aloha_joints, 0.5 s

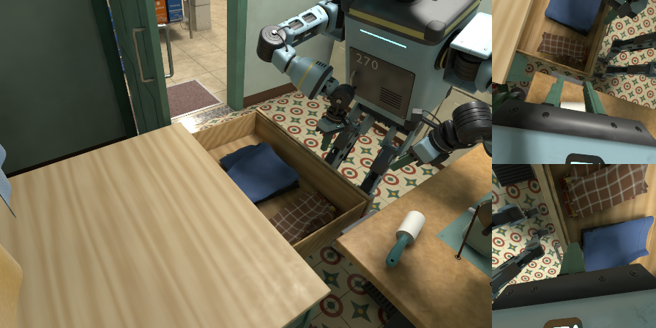R joints 104 9 -111 115 66 -76 26, 332 6 224, 12 -1 -99, 99 -8 12, 0. L joints 80 73 -51 115 106 -82 -49, 424 299 411, 2 -47 -88, -100 -3 -1, 37. Torso joints 439. Base. Camera 1168 518 974, -49 -55 -68, -77 63 4
[1.403, 1.272, -0.889, 2.013, 1.847, -1.427, -0.856, 0.34, 1.819, 0.157, -1.946, 2.004, 1.143, -1.329, 0.460, 0.00, 0.439, 0.000, 0.000, 0.000]

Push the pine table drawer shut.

[1.404, 1.272, -0.890, 2.012, 1.846, -1.427, -0.855, 0.34, 1.790, 0.214, -2.006, 2.153, 1.035, -1.359, 0.574, 0.00, 0.439, 0.000, 0.000, 0.000]
